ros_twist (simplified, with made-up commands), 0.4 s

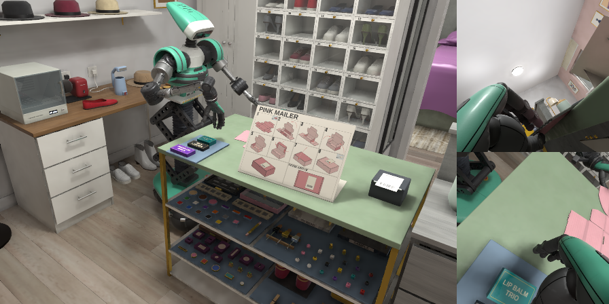R 458 -409 942, -5 -36 -93, 10 93 -36, 96, tips 15 -12 123, 21 104 125, 4 106 125, -13 107 122, -28 104 102. L 695 49 859, 77 -54 -35, -28 21 -94, 8, tips 15 -32 125, 21 -53 126, 4 -57 125, -12 -57 122, -28 -90 109. Base. Camera 1365 -1766 1594, -45 78 -44, 86 51 3

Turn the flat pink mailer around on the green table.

right_twist: {linear: {x: 0.000, y: 0.000, z: 0.000}, angular: {x: 0.00, y: 0.00, z: 0.00}}
right_gripper: {position: 0.096}
right_thumb: {thumb_x: 0.000, thumb_y: 0.000, thumb_z: 0.000}
right_index: {index_x: 0.000, index_y: 0.000, index_z: 0.000}
right_middle: {middle_x: 0.000, middle_y: 0.000, middle_z: 0.000}
right_ring: {ring_x: 0.000, ring_y: 0.000, ring_z: 0.000}
right_little: {little_x: 0.000, little_y: 0.000, little_z: 0.000}
left_twist: {linear: {x: -0.011, y: 0.045, z: 0.006}, angular: {x: 0.00, y: -0.02, z: -0.06}}
left_gripper: {position: 0.000}
left_thumb: {thumb_x: 0.003, thumb_y: -0.033, thumb_z: -0.012}
left_index: {index_x: -0.002, index_y: 0.020, index_z: -0.010}
left_middle: {middle_x: 0.000, middle_y: 0.008, middle_z: -0.005}
left_ring: {ring_x: 0.000, ring_y: 0.020, ring_z: 0.000}
left_little: {little_x: 0.000, little_y: 0.000, little_z: 0.000}
cmd_vel: {linear: {x: 0.000, y: 0.000}, angular: {z: 0.000}}
